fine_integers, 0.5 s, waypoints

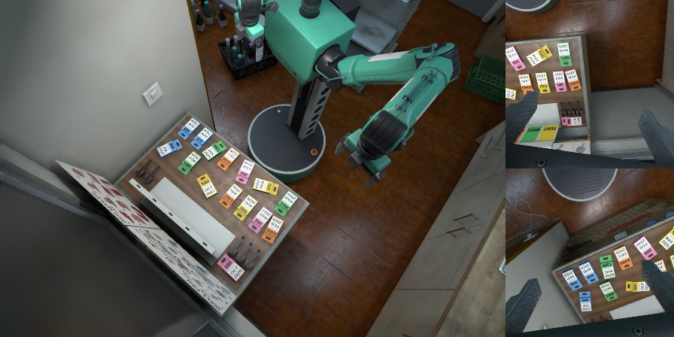R 348 13 552, 0 0 -100, 0 100 0, 110. L 405 598 649, 0 0 -100, 0 100 0, 110. Base. Camera 824 687 1441, -22 -29 -93, -81 58 1
34788,1273,55193,-4,-31398,22,11000,40547,59798,64893,9,-31394,29,11000,0,0,0

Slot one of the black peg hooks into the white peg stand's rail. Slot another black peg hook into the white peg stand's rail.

34749,1215,55230,-6,-31409,0,11000,40505,59766,64930,7,-31401,10,11000,2176,14373,-266
